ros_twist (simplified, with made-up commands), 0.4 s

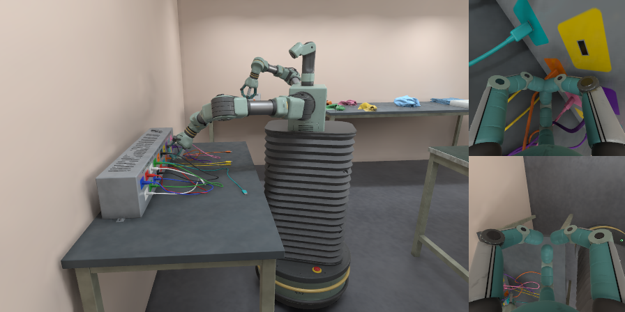R 423 -412 268, 36 -13 -93, -87 31 -38, 13, tips 0 -14 132, 12 7 132, -13 8 133. L 658 280 50, 60 17 -78, 74 23 63, 0, tips 0 1 132, 7 -6 132, -7 -6 133. Base. Camera 10 1543 487, 24 -92 -30, -97 -24 -2

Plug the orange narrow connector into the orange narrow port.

right_twist: {linear: {x: 0.000, y: 0.000, z: 0.000}, angular: {x: 0.00, y: 0.00, z: 0.00}}
right_gripper: {position: 0.013}
right_thumb: {thumb_x: 0.000, thumb_y: 0.000, thumb_z: 0.000}
right_index: {index_x: 0.000, index_y: 0.000, index_z: 0.000}
right_middle: {middle_x: 0.000, middle_y: 0.000, middle_z: 0.000}
left_twist: {linear: {x: -0.015, y: -0.005, z: -0.004}, angular: {x: 0.00, y: 0.00, z: 0.00}}
left_gripper: {position: 0.000}
left_thumb: {thumb_x: 0.000, thumb_y: 0.050, thumb_z: 0.033}
left_index: {index_x: 0.048, index_y: -0.029, index_z: 0.046}
left_middle: {middle_x: -0.050, middle_y: -0.028, middle_z: 0.048}
cmd_vel: {linear: {x: 0.000, y: 0.000}, angular: {z: 0.000}}
